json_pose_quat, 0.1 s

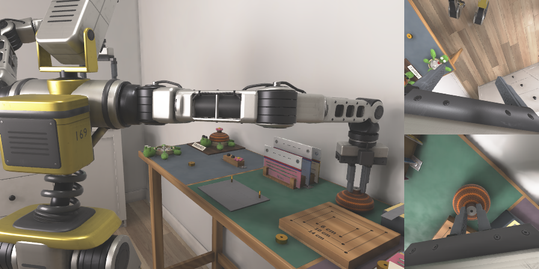R 141 -747 58, 0 0 -100, 1 -100 0, 21. L 389 108 317, 0 0 -100, 0 100 0, 110. Base. Camera -662 -463 383, 96 16 -23, 17 -99 0
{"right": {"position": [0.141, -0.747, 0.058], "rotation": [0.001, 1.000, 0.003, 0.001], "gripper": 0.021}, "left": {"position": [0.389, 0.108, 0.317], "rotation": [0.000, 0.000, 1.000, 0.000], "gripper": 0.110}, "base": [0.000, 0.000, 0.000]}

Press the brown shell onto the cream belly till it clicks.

{"right": {"position": [0.142, -0.746, 0.086], "gripper": 0.012}}
